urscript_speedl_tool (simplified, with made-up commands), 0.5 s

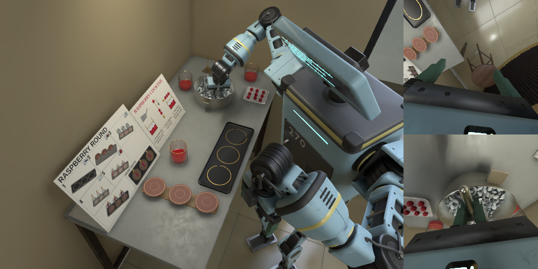R 91 1013 1234, -4 93 35, -99 1 -13, 15. L 154 722 390, 0 100 0, 43 0 -90, 110. Base. Camera 1970, 1 74 68, 100 -1 0

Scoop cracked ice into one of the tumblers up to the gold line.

right: speedl(in_tool([0.033, -0.030, -0.059, 0.13, -0.46, 0.24]), a=5)
right: rq_move(255)
left: speedl(in_tool([0.000, 0.000, 0.000, 0.00, 0.00, 0.00]), a=5)
left: rq_move(0)
set_base([0.000, 0.000, 0.000])
